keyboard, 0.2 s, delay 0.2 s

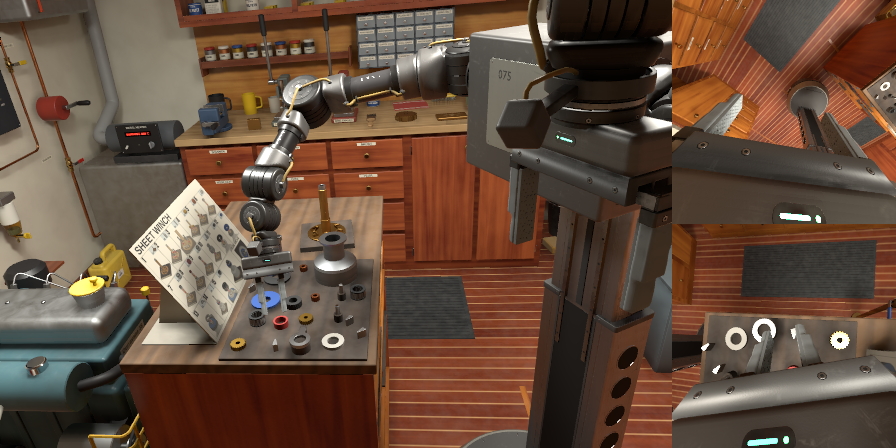R -194 658 927, 9 84 -54, -99 1 -16, 32. L 177 228 363, 0 100 0, -39 0 92, 110. Base. Camera 771, -4 44 89, 100 9 0

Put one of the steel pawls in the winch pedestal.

R> a2 f14 s4 k1 q1
